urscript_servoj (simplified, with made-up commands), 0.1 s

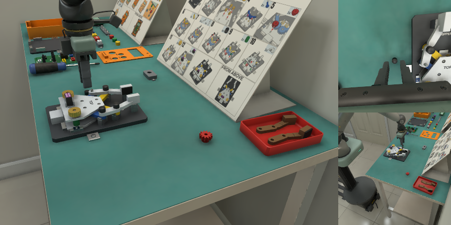R joints -25 38 10 92 -8 51 38, 517 299 40, 0 -1 -100, 0 -100 1, 24. Torso joints 489. Camera 410 -401 363, 38 77 -52, 90 -43 3
servoj([-0.4377, 0.6707, 0.1758, 1.6057, -0.1483, 0.8828, 0.6719])
rq_move(200)
set_torso([0.489])

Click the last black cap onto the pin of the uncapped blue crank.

servoj([-0.4312, 0.6858, 0.1781, 1.6207, -0.1449, 0.8447, 0.6666])
